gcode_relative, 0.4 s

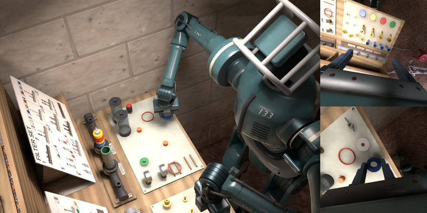R 216 -432 50, -8 -19 -98, -92 40 0, 39. L 406 199 413, 0 0 -100, 0 100 0, 110. Base. Camera 721 586 1530, -27 -57 -78, -88 48 -5

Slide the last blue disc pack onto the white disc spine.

T1 G91 G1 X58.2 Y2.1 Z61.2 A-0.2 B-0.2 C12.2 S35.5
